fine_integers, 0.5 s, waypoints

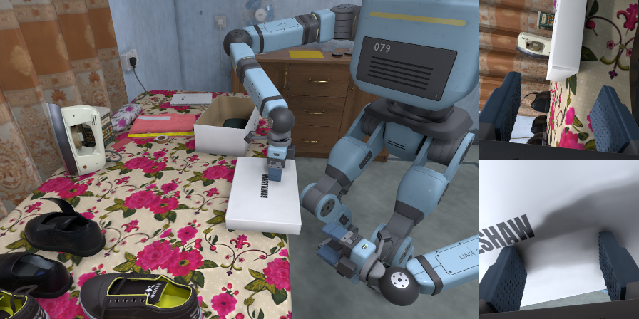R 549 -110 807, 0 0 -100, -82 -58 0, 69. L 652 166 787, 7 -100 0, 2 0 -100, 66. Camera 1152 438 1349, -54 -66 -53, -77 63 0
54928,-11006,80691,27882,-14458,52,6882,65185,16570,78654,-582,21802,-21715,6600

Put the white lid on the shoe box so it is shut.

54563,-10819,80392,27886,-14446,-8,6895,65315,16773,78344,-992,21736,-21781,6300
